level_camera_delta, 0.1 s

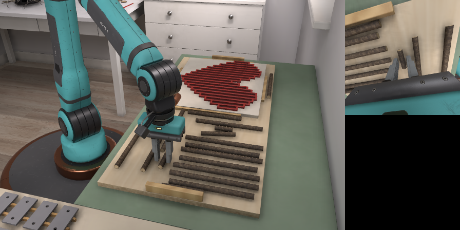R -39 568 712, 0 100 0, -96 0 28, 22. Camera 603, -1 52 85, 100 2 0

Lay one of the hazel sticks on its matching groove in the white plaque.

R501507500
